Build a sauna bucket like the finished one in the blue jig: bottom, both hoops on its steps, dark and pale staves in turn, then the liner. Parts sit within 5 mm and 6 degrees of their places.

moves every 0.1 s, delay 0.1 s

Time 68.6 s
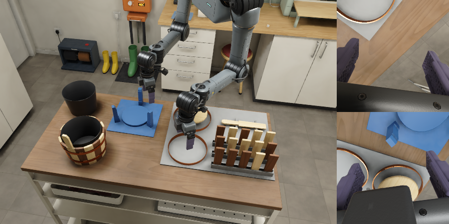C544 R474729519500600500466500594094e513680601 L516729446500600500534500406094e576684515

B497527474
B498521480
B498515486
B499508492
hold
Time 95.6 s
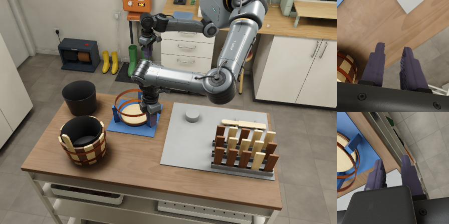C544 R469720598500600500551500586025e556683618 L480720464500600500550500413025e539636425

hold
B500499501
B501494505
B504484513
B507472523
B510462532
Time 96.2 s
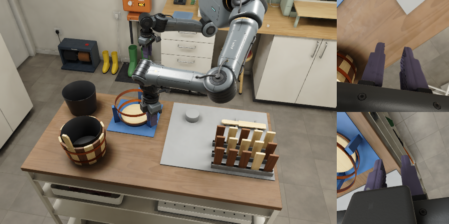C544 R467720599500600500549500587025e553683621 L481720465500600500551500414025e540636427

B512453540
B514446546
B516441550
B517438553
B517438554
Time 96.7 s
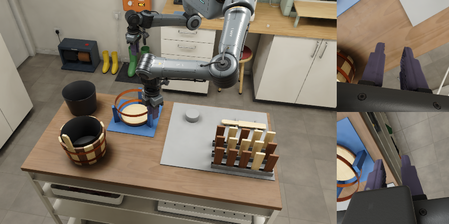C544 R447720607500600500535500594025e529683641 L481720476500600500564500423025e546636448

B517440552
B516443548
B514448544
B511456538
B509466530
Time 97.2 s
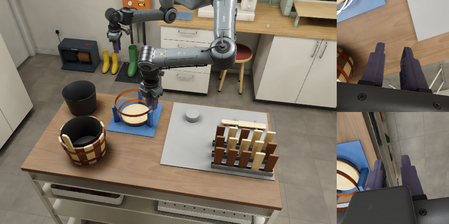C544 R420720612500600500516500599025e494683661 L479720490500600500578500437025e549636475

B506476521
B503486512
hold
hold
hold
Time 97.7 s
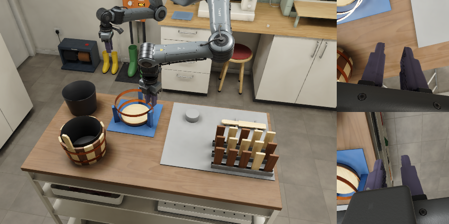C544 R411720612500600500509500600025e481683666 L478720495500600500582500443025e548636485

hold
hold
hold
hold
L503502499500502500500
L508505496500504500500
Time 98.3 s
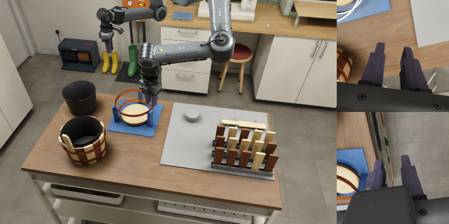C544 R411720612500600500509500600025e482683666 L479720495500600500582500442025e548636484

L515508493500507499500e511493497
L521511491500510499500e515490496
L526514489500513499500e520489497
L534516489500516499500e524486497
L539517487500518499500e528485498
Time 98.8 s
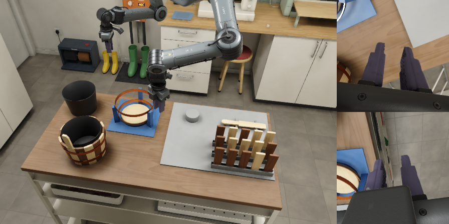C544 R411720612500600500509500600025e482683666 L490726490501600500569499428025e555633483

L546518486501519499500e531485500
L551518487501520499500e533481501
L554516488501521499500e535480503
L557514490501521500500e535478505
L559513493501521500500e535478507
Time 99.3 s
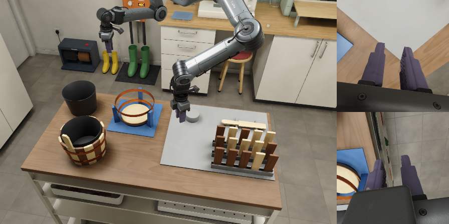C544 R411720612500600500509500600025e482683666 L517735484503600500538499407025e573623484

L558510496501520500500e533479509
L556508499501519501500e532479511
L554505501501517501500
L549503502500516501500
L542502504500514502500
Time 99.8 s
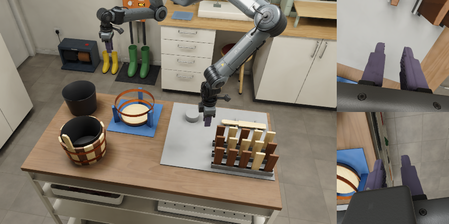C544 R411720612500600500509500600025e482683666 L548740483502600501503501400025e591612489

L535501505500511502500
L528500505500509501500
L520499504500507501500
L512499503499504500500
L505500501
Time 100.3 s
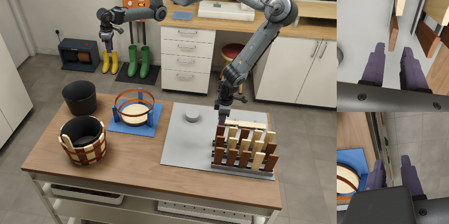C544 R411720612500600500509500600025e482683666 L564740485500600500485500401025e600605495

L501501500
hold
hold
L500507500501500500505
L500514500
L500520501
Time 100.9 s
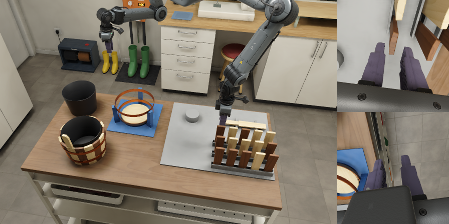C544 R411720612500600500509500600025e482683666 L565741485500600500484500401025e600606495

L500523500
L500521500
L500517500e487511493
L500509500
hold
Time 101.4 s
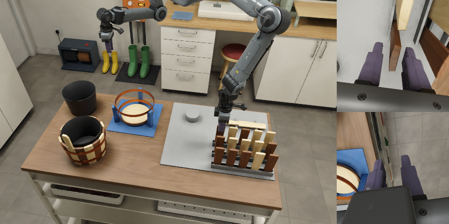C544 R411720612500600500509500600025e481683666 L565753486500600501484501401030e593613491

L501500500
hold
L500500500500501500478
L500500500
hold
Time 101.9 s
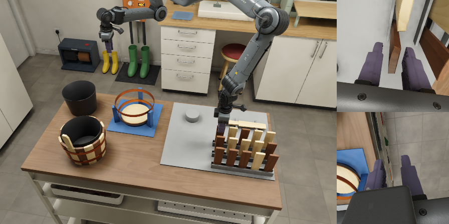C544 R411720612500600500509500600025e482683666 L565753486500600500484501401030e593613491

hold
hold
hold
L500498500
L500490500
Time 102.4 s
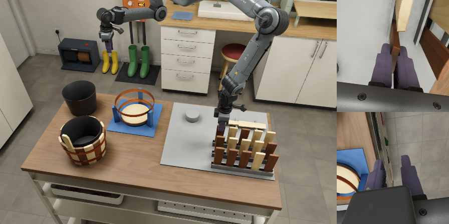C544 R411720612500600500509500600025e482683666 L565753486500600500483501401010e593613491

L500479500
L498465502
L493456505500502500500
L481460513500504500500
L469469523500504500500
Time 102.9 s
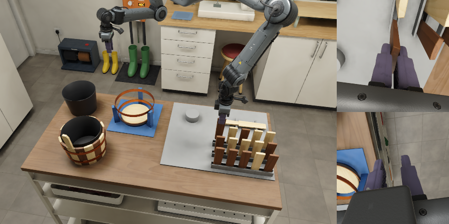C544 R411720612500600500509500600025e482683666 L563739487500600500482500402010e601604496

L462479529500505500500
L459485530500505500500
L457489531500505500500
L457491532500505500500
L458492532501505500500
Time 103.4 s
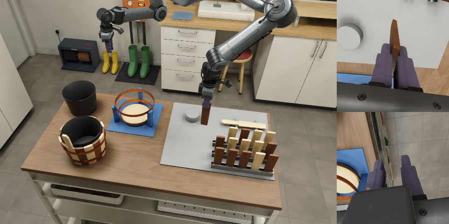C544 R411720612500600500509500600025e481683666 L543727501500600500473500404010e598606493

L458492531501505500500e459519480
L458493531500505500500
L458492531500505500500
L458492532500505500500
L457493531500505500500
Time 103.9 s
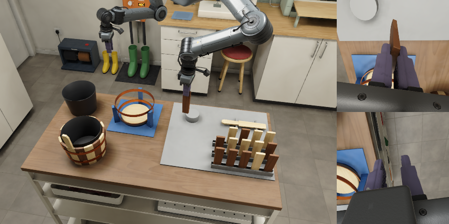C544 R411720612500600500509500600025e481683666 L519722518500600500464500407010e575617483

L457494532500504500500e432518495
L458495532500504500500e431514500
L457496532501505500500e427503504
L457498532501505500500e423492509
L457498531500505500500e428492516
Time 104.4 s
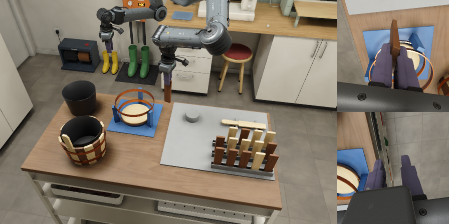C544 R411720612500600500509500600025e481683666 L495719536500600500456500410010e537625481

L458499532500505500500e434492522
L458500532500505500500e442495525
L460500530500505500500e452499526
L468499524500504500500e463496523
L478499516e473491517
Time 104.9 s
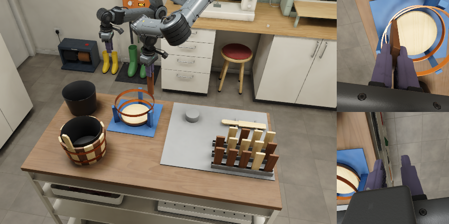C544 R411720612500600500509500600025e481683666 L472719553500600500448500415010e502622492

L489500508500501500500e485492509
Le496497502
L500500500
hold
L500503501500500501500
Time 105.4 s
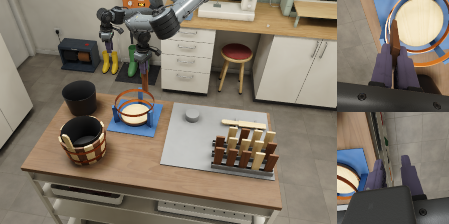C544 R411720612500600500509500600025e482683666 L466719557500600500446500416010e495619497

L503520504496500503500
L505537508493500505500
L503543508495500504500e493527517
L499540503e498522512
L498533500
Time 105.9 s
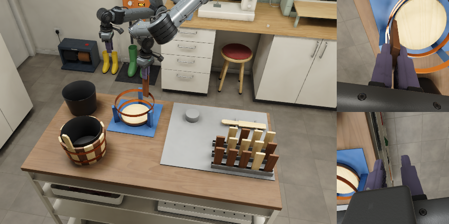C544 R411720612500600500509500600025e481683666 L467732560495600493446492416010e492628503

L499526501
L499520501
L499516501
L500515501
L500515500
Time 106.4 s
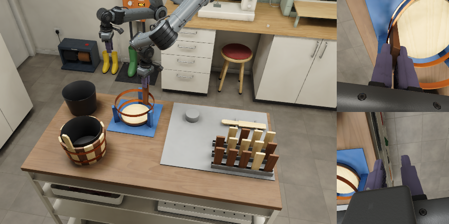C544 R411720612500600500509500600025e481683666 L466746560495600493446491416010e493637506

L499514499
L499512498
L500507499
hold
hold
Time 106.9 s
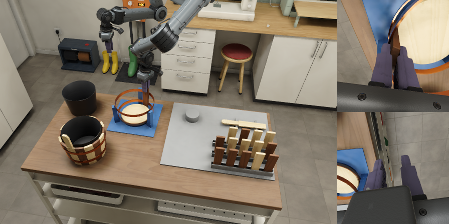C544 R411720612500600500509500600025e481683666 L466753560495600493446491416010e494640508

L500500500500500500520
hold
hold
hold
hold
hold
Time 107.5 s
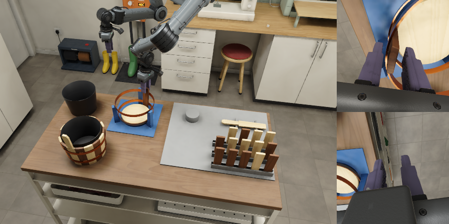C544 R411720612500600500509500600025e481683666 L466753560495600493446491416030e494640508

L500495500
L501485501e496490497
L507477497
L518473490500498500500
L530478482500496499500
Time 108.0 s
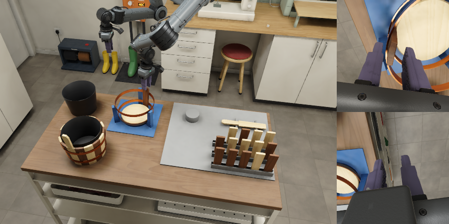C544 R411720612500600500509500600025e482683666 L468746559495600493446491416030e494637506

L537489475501496499500e529488470
L542497471501496499500e539491468
L543500469501496500500e552498469
L544500470501496500500e561500471
L544500470501495499500e566499476
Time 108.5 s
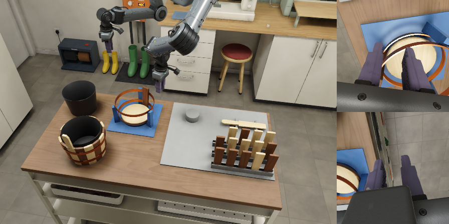C544 R411720612500600500509500600025e482683666 L490741544496600494453493412030e513632490

L543500470501495499500e567495481
L542501470501496500500e571492486
L543501470501496500500e570488492
L543500470501495499500e572487499
L543500470501496499500e567483504
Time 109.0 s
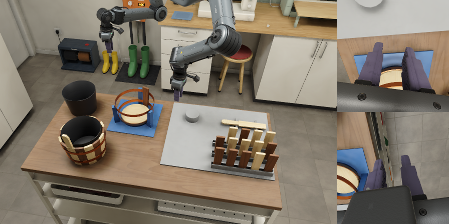C544 R411720612500600500509500600025e482683666 L514741528498600496461495408030e551628481

L544500469500496500500e558477506
L542500469500495500500e554478511
L542500470501495500500e552479515
L544500470501496500500
L543500470501496500500
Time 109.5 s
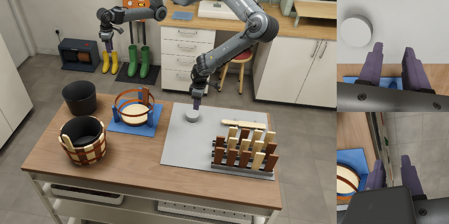C544 R411720612500600500509500600025e482683666 L538741511499600497469497405030e583617486

L542500470501496500500
L542500469501496500500
L543500470501495499500
L543500470501495499500
L542502470501496500500
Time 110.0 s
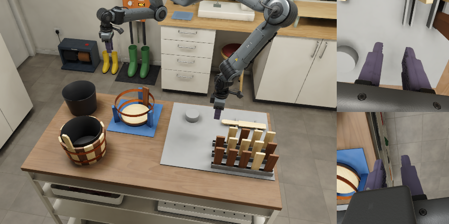C544 R411720612500600500509500600025e482683666 L562741495500600499477499403030e600606495

L542506470501496500500
L534513476500496500500
L519521486500497500500
L507525495
L501521499
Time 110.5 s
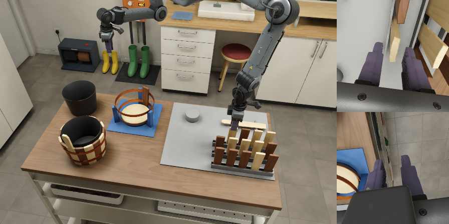C544 R411720612500600500509500600025e482683666 L579748483499600500483500401030e601606496

L501514501
hold
hold
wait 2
L499500499500500500479
hold
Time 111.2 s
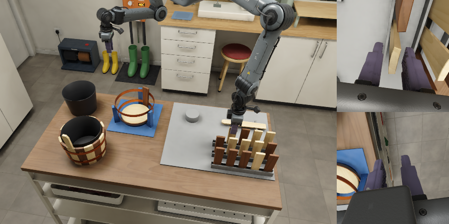C544 R411720612500600500509500600025e482683666 L580753483500600500483500401030e597610493

L500500500
hold
hold
hold
L500500500500500500497
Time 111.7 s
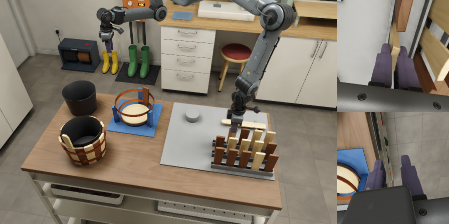C544 R411720612500600500509500600025e482683666 L579753483500600500483500401010e597610493

hold
L500499500
L500491500
L499480500
L499466501500501500500
L495457504500502500500
L483459511500505500500
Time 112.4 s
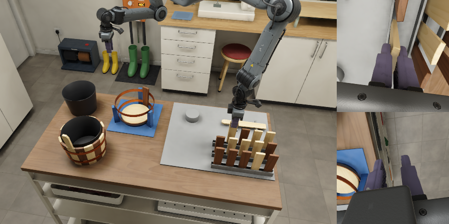C544 R411720612500600500509500600025e482683666 L579742484500600500482500402010e603604497

L471467519500508500500
L462475524500509500500
L460481526501509500500
L458486527501509500500
L457489527500509500500
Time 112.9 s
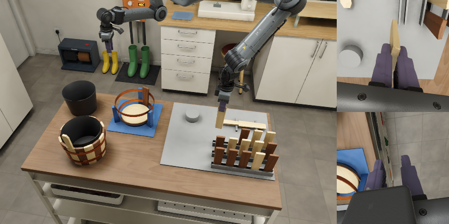C544 R411720612500600500509500600025e482683666 L561726495500600500468500405010e608597502

L457490527500509500500
L457490527500509500500
L457489527500509500500
L457489527500509500500
L457490528500509500500e458523477
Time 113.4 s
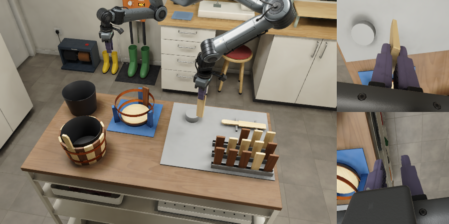C544 R411720612500600500509500600025e481683666 L537720509500600500452500412010e598606493

L458490528501509500500e451522478
L457489527501509500500e445520479
L458490527500508500500
L458491527500508500500
L457492528500509500500e429512491
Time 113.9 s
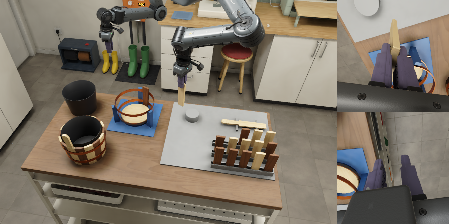C544 R411720612500600500509500600025e481683666 L513715524500600500438500421010e570618481

L456493528500509500500e421499494
L457494528500509499500e418488499
L457496527500509499500e421486508
L457497528501509500500e429484515
L458499528501509500500e439489519
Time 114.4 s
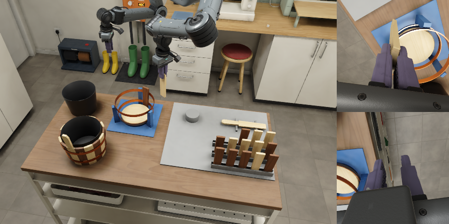C544 R411720612500600500509500600025e481683666 L489712539500600500426500433010e528617480

L459499526500509500500e449497522
L468499522500507500500e460495520
L479500515500504500500e472490514
L489500506500502500500e486491506
hold
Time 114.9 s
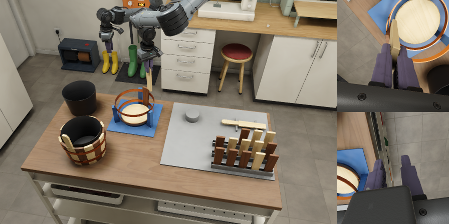C544 R411720612500600500509500600025e481683666 L472711550500600500418500443010e502612490

hold
hold
hold
hold
L506516503497500505500
L511533505495500509500
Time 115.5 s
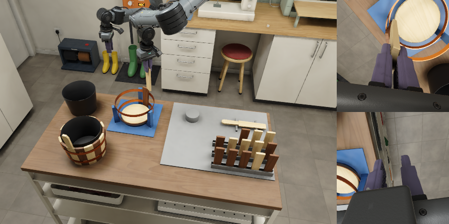C544 R411720612500600500509500600025e482683666 L472712550499600499418499443010e501611490

L508541506497500506500
L501542503
L497541502499500501500e499525509
L498539502e498521510
L498533502
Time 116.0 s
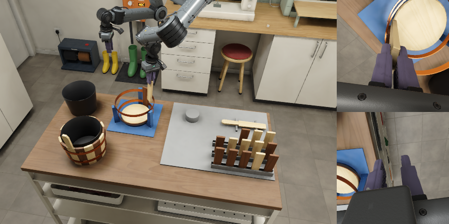C544 R411720612500600500509500600025e481683666 L474735552492600494418490443010e501626494

L499526501
L500520501
L500516501
L499515501
L499515500
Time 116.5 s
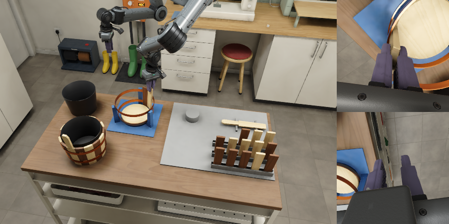C544 R411720612500600500509500600025e482683666 L473747553492600494418490443010e502635498

L499514500
L500512500e504509502
L500506499e505506500
hold
hold
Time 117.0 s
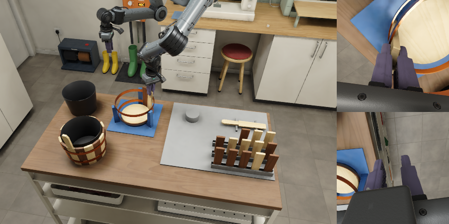C544 R411720612500600500509500600025e482683666 L473753553492600495418490444010e503639500

hold
L500500500500500500520
hold
hold
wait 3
L500499500
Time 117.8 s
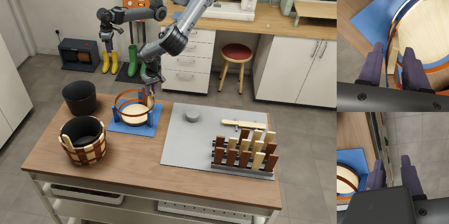C544 R411720612500600500509500600025e482683666 L473753553492600495418490443030e503639500

L501491501
L503482500
L511475492500497499500
L520473483501494499500
L529481473501492499500e530482474
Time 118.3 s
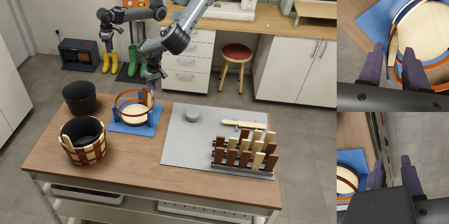C544 R411720612500600500509500600025e482683666 L477745551492600495420491441030e505636496

L535493466501491499500
L537499464501491499500e556494475
L537500463500491499500
L537500464500491499500e562493484
L536500464501490499500e564492489
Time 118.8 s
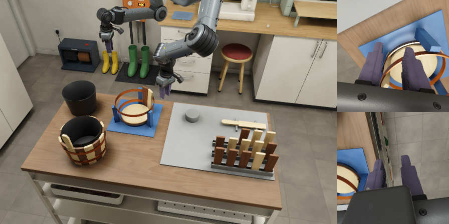C544 R411720612500600500509500600025e482683666 L496741532495600495431493428030e530629483

L538501463501490499500e560487493
L537500463501491500500e553482497
L536500464501491500500e554484502
L536500464501491499500e553487506
L537501464501490499500
